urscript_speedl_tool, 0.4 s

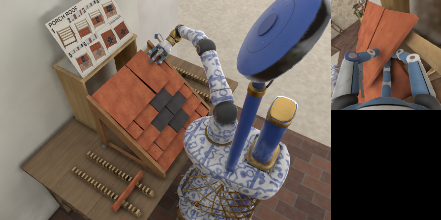R -96 1108 1270, -69 38 -61, -15 75 64, 21, tips 0 -24 145, 14 11 146, -10 10 146. Base. Camera 2173, -1 78 63, 100 1 0

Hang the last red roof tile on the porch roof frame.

speedl(in_tool([-0.073, 0.018, -0.063, -0.21, 0.00, 0.00]), a=5)
rq_move(151)
set_thumb([0.000, -0.002, 0.002])
set_index([0.012, 0.003, 0.000])
set_middle([-0.036, 0.014, -0.005])
set_base([0.000, 0.000, 0.000])
